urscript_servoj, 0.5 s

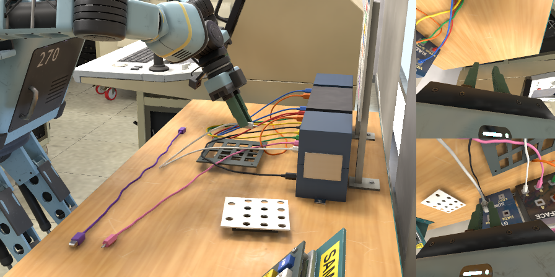R joints 122 16 -109 89 -114 71 -89, 612 -63 147, 50 -9 -86, 17 99 0, 15. L joints 134 72 -116 127 -118 91 -69, 448 420 177, 28 41 -87, -82 57 0, 31. Torso joints 425. Base. Camera 847 -1271 528, -24 91 -33, 97 26 0
servoj([2.1262, 0.2729, -1.8979, 1.5541, -1.9939, 1.2469, -1.5587]) # right
rq_move(221) # right
servoj([2.3387, 1.2528, -2.0279, 2.2110, -2.0596, 1.5861, -1.2008]) # left
rq_move(184) # left
set_torso([0.425])
set_base([0.000, 0.000, 0.0000])

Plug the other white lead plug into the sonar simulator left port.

servoj([1.9589, 0.1116, -1.9103, 1.1265, -1.9974, 0.9998, -1.9053]) # right
rq_move(255) # right
set_base([0.000, 0.000, -0.0002])
